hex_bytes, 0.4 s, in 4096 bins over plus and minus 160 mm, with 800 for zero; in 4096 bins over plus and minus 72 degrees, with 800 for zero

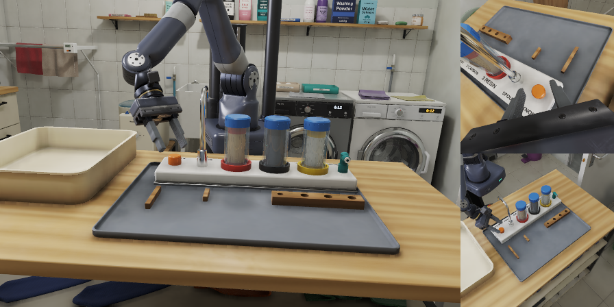R -129 231 856, 46 73 -50, -73 0 -68, 50. Camera 318, 1 28 96, 100 -3 0

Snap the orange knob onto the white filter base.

9A98CA4F88008008005A4
